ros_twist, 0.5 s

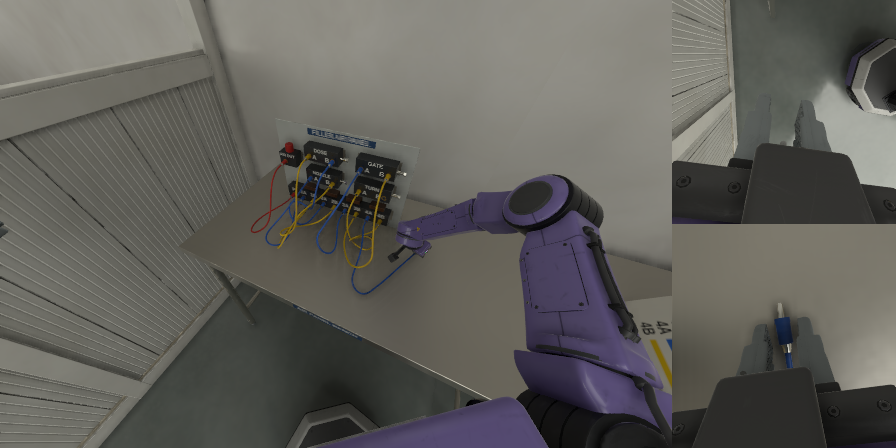R 577 -413 23, 27 -47 -84, -86 -51 0, 25. L 535 566 382, 19 -19 -96, -71 -71 0, 25. Base. Head -11 46. Camera 129 -15 692, 68 -13 -72, -19 -98 0

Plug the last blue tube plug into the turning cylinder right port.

right_twist: {linear: {x: 0.001, y: 0.000, z: -0.001}, angular: {x: 0.00, y: 0.00, z: 0.00}}
right_gripper: {position: 0.000}
left_twist: {linear: {x: 0.000, y: 0.000, z: 0.000}, angular: {x: 0.00, y: 0.00, z: 0.00}}
left_gripper: {position: 0.025}
cmd_vel: {linear: {x: 0.000, y: 0.000}, angular: {z: 0.000}}
head: {pan: 0.00, tilt: 0.00}
